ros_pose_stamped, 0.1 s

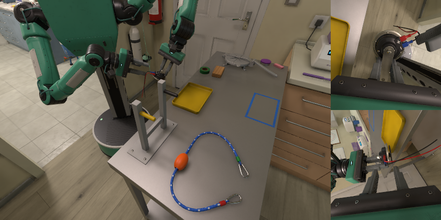R 427 269 152, -1 91 -41, -1 -41 -91, 35. L 417 359 119, -1 -43 -90, -58 -73 35, 19. Camera 1074 245 505, -71 13 -70, 20 98 -2
right_pose: {position: {x: 0.4265, y: 0.2692, z: 0.1519}, orientation: {x: -0.840, y: 0.000, z: 0.006, w: 0.543}}
right_gripper: {position: 0.0351}
left_pose: {position: {x: 0.4172, y: 0.3585, z: 0.1189}, orientation: {x: 0.929, y: -0.298, z: 0.064, w: 0.210}}
left_gripper: {position: 0.0194}

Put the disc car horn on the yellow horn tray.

right_pose: {position: {x: 0.4187, y: 0.2259, z: 0.1729}, orientation: {x: -0.840, y: -0.001, z: 0.008, w: 0.542}}
right_gripper: {position: 0.0505}
left_pose: {position: {x: 0.4318, y: 0.3768, z: 0.1369}, orientation: {x: 0.933, y: -0.316, z: 0.048, w: 0.164}}
left_gripper: {position: 0.0000}
